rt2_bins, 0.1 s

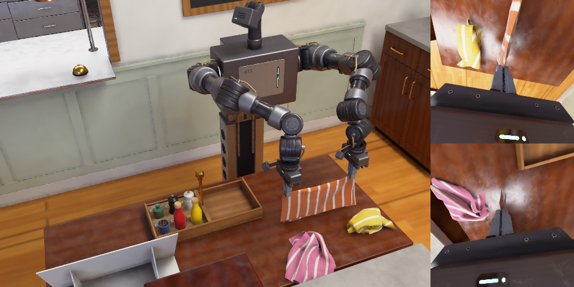R 636 -111 171, 0 0 -100, -100 -1 0, 2. L 633 161 171, 0 1 -100, -100 -2 0, 2. Base. Camera 1743 -709 1272, -78 24 -57, 32 95 -4

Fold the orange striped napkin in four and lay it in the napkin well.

0 128 128 128 128 128 128 248 128 128 128 128 128 128 248 128 128 128
